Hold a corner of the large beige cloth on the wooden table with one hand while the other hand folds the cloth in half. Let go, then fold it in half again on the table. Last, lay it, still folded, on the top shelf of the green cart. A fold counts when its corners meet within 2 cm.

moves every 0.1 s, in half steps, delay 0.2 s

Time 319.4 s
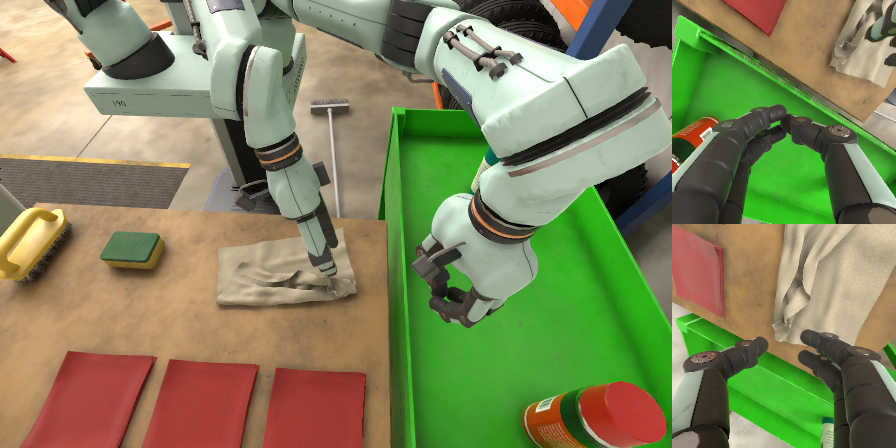C554 R487616321528592473483532593040t500468676i515531678m485530678e429531418 L529604298497600505449494586000t500507676i515494678m485493678e524555380

hold
hold
R498500499499496502500
R496500500498488504500
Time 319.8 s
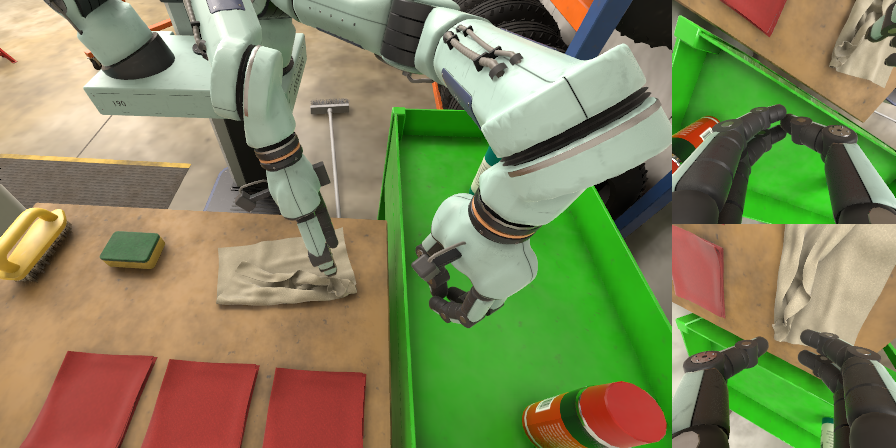C554 R487616321528592473483532593040t500468676i515531678m485530678e429531418 L529604298497600505449494586000t500507676i515494678m485493678e524555380

R493502501497480507500
R491502501493474510500
R489504500493470512500
R489504500493468512500
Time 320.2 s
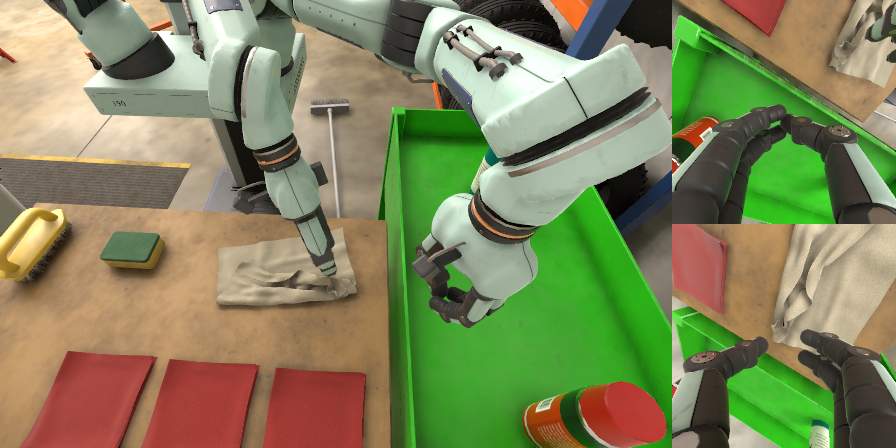C554 R486616321528593474474533591040t500468676i515531678m485530678e429530417 L529604298497600505449494586000t500507676i515494678m485493678e524555380

R488504502493466512500
R488502502493466512500
R488502502494468513500
R487504499494468513500
